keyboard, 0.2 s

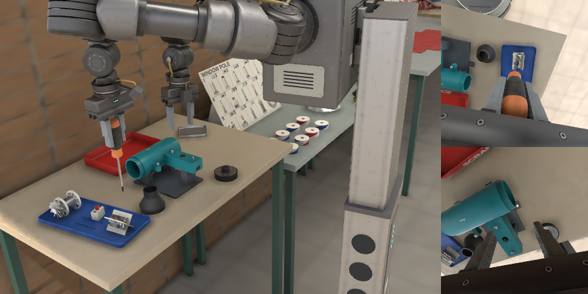R -152 620 1448, -3 99 -9, 77 9 63, 62. L -285 519 1126, 1 100 1, -60 1 -80, 29. Base. Camera 791, -2 44 90, 100 4 0

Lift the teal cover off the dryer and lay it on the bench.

R> a18 f10 s28 i3 q8 l1 L> a1 s4 x29
